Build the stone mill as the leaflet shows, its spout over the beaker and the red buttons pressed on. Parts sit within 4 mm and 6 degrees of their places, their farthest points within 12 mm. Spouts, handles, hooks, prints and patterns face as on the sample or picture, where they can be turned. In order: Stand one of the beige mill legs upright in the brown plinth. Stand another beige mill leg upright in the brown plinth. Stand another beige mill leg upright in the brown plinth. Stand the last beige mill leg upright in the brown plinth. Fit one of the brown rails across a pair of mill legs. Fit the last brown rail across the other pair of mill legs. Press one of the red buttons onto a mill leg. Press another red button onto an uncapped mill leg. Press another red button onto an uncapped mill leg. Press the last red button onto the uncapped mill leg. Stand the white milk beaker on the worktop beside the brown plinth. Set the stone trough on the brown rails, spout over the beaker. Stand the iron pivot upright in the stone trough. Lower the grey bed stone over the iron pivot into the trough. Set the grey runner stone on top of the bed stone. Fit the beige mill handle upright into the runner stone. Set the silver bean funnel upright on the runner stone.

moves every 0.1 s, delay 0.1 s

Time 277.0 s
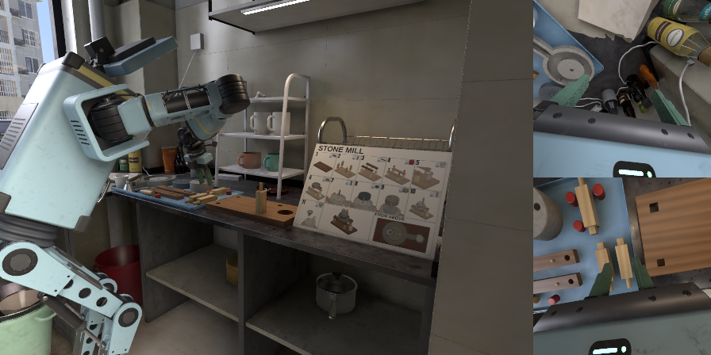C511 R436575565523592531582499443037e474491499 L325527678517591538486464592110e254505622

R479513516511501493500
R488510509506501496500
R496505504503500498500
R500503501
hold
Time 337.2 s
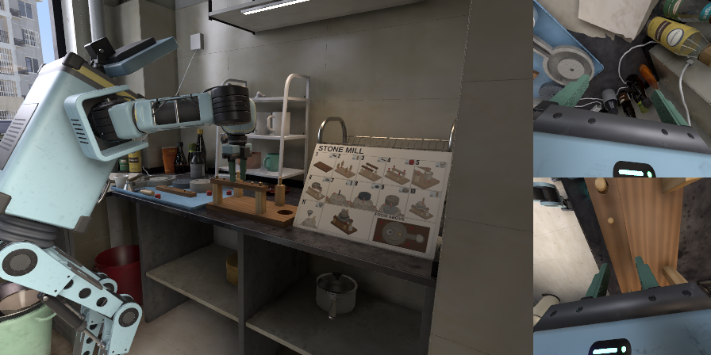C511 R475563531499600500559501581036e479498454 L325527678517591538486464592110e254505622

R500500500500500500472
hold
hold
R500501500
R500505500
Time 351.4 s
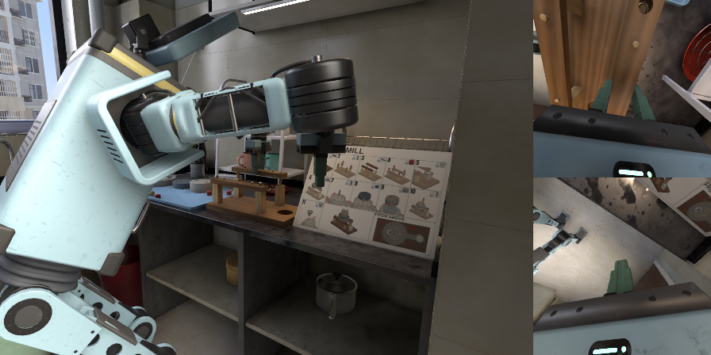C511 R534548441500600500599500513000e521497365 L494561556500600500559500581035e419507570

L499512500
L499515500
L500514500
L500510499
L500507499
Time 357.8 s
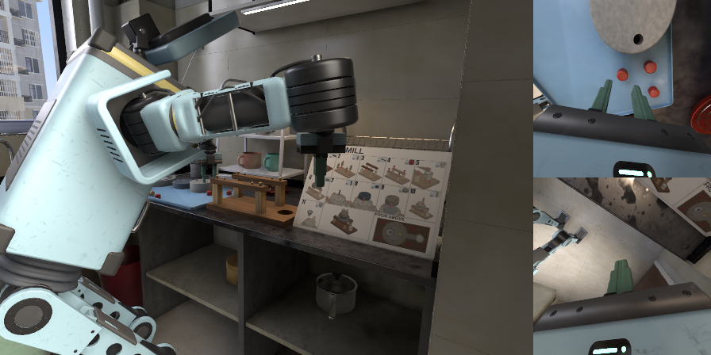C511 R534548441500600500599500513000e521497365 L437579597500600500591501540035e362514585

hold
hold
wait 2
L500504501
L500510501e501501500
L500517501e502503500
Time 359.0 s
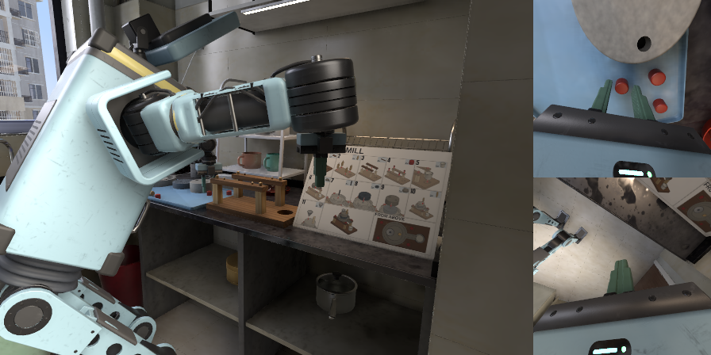C511 R534548441500600500599500513000e521497365 L437591598500600500591500541035e364518585

hold
hold
L500500500500500500465
hold
hold
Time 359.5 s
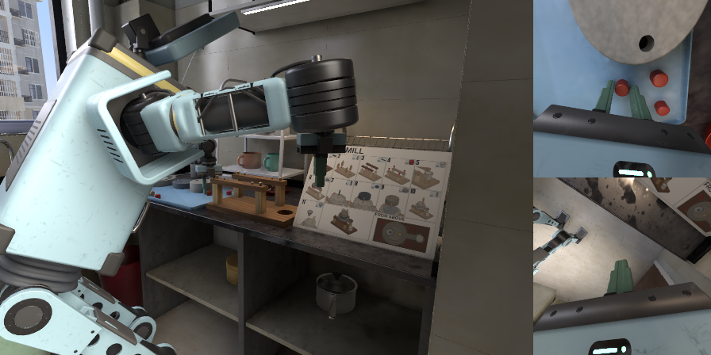C511 R534548441500600500599500513000e521497365 L437592598500600500591500541023e364518585

hold
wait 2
L500495500
L500488500
L502477498500499500500
L505467494500497500500
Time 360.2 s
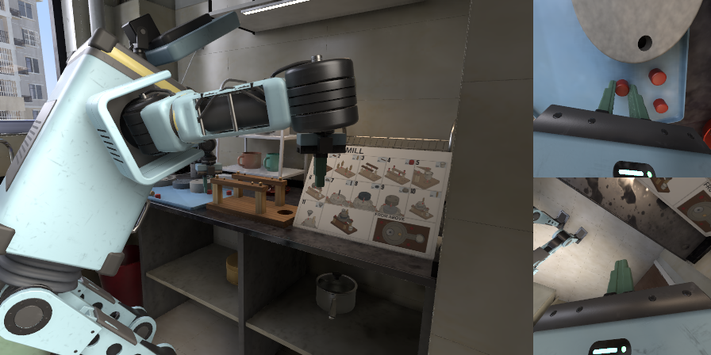C511 R534548441500600500599500513000e521497365 L437588597500600500591500541022e363516585

L511461486500495500500
L516462477500494500500e510486501
L522467469500493500500e519486501
L527472464500493500500
L529479460500493501500
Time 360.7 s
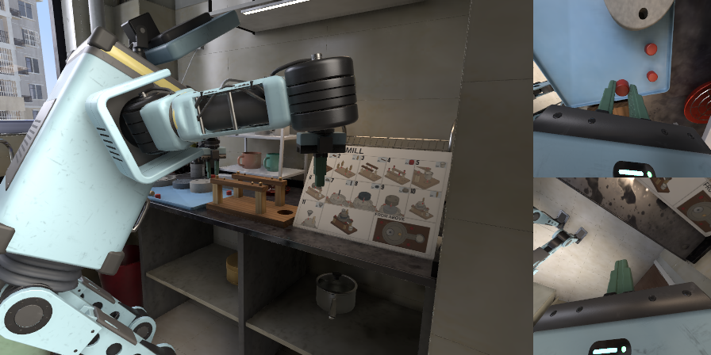C511 R534548441500600500599500513000e521497365 L446568586500600500586500550022e371510586

L530482459500493500500
L531486458500493500500e536493496
L531488457499492500500e538493494
L532490457500492500500e540493491
L532491457500493500500e541493488
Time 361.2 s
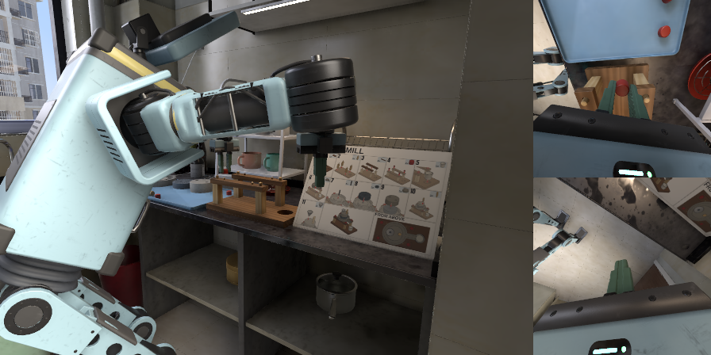C511 R534548441500600500599500513000e521497365 L463560562500600500578500562022e392506583

L532492456500493500500
L532494456500493500500
L532495457500493499500
L532496457499492499500
L532497456499492499500e540496473
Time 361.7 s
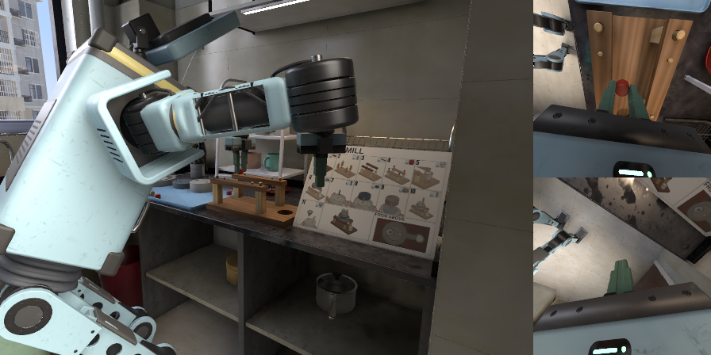C511 R534548441500600500599500513000e521497365 L481556538500600500569500572022e416505572

L531498457500493500500e537494471
L528498462500494500500
L523499469500495499500
L514499480500497499500
L507499490
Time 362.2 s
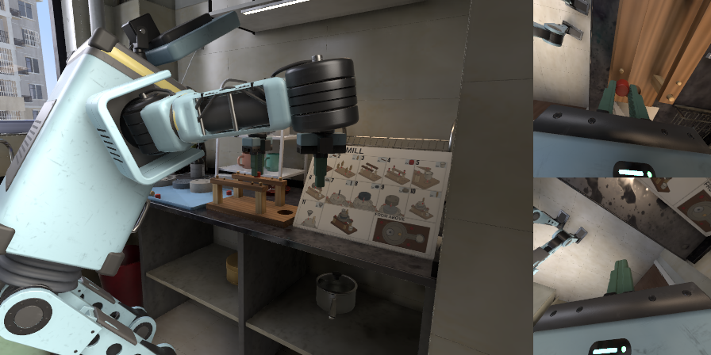C511 R534548441500600500599500513000e521497365 L496555518500600500560500580022e432503558

hold
hold
hold
L500500500500499500500
hold
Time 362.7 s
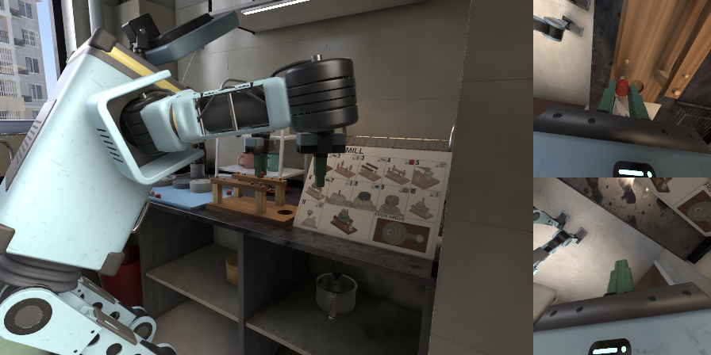C511 R534548441500600500599500513000e521497365 L497555517501600500559500581022e432503557

hold
L500504500
L500507500
L500510500499501500500
L501512500
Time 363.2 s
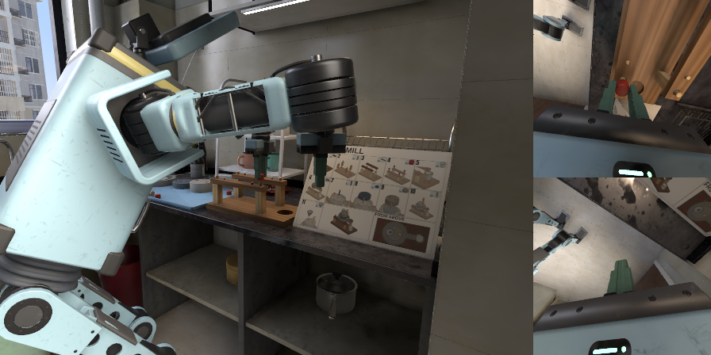C511 R534548441500600500599500513000e521497365 L497557516500600499559501581022e432505558

L501512501
L500511500
L500511499
L500510500
L500511500
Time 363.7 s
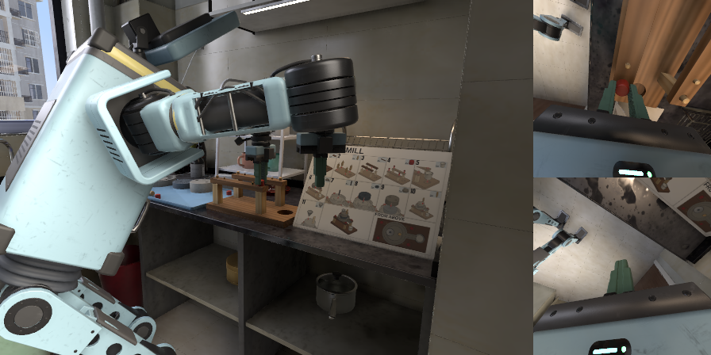C511 R534548441500600500599500513000e521497365 L497562516501600499559500580022e432508558

L500513501
L500513501
hold
hold
L499508500e500499500
L500503500500500501518
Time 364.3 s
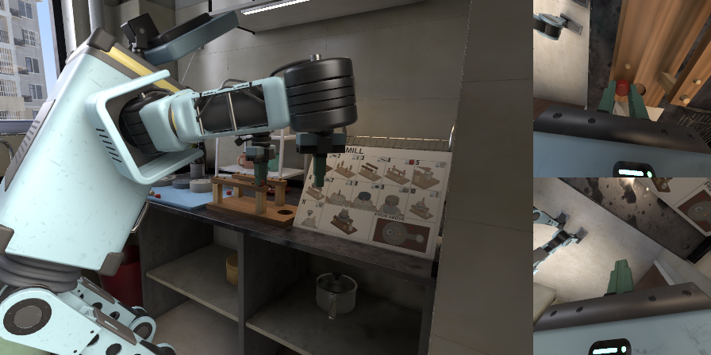C511 R534548441500600500599500513000e521497365 L498562516501600499559500580022e432507558

hold
L500501500
hold
hold
L500496500
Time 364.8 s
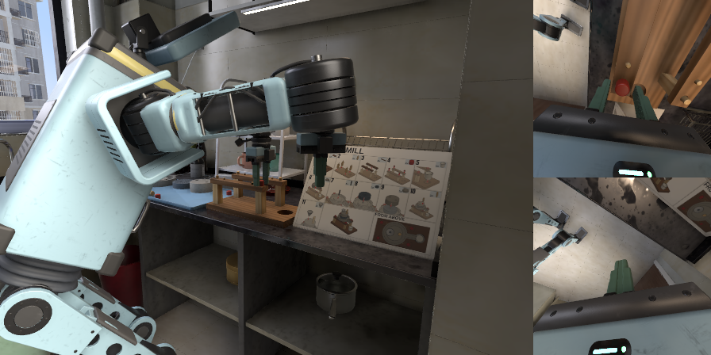C511 R534548441500600500599500513000e521497365 L498563516501600499559501580040e432507557

L499493501
L497488506500498500500
L493485513500495500495
L487488524500491500500
L481494534500487500500
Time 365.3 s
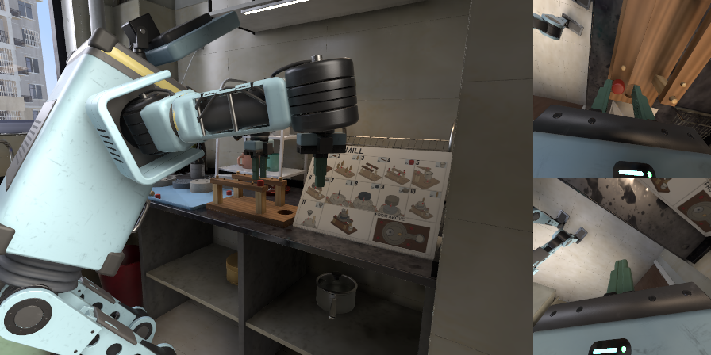C511 R534548441500600500599500513000e521497365 L494557522501600499553501585035e428504562

L477498541500484501500e470497526
L476501544500483501500e468498525
L475502545500483501500e465500524
L475503545500483501500
L476504545500483500500
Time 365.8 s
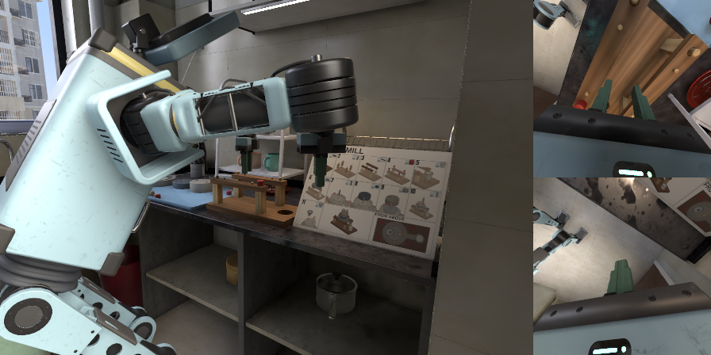C511 R534548441500600500599500513000e521497365 L481557546500600499524501597035e410504575

L475505546500483500500
L475505546500483501500
L476506544501483501500e470501511
L476507545501482501500e468501510
L475507545500482500500e471501508
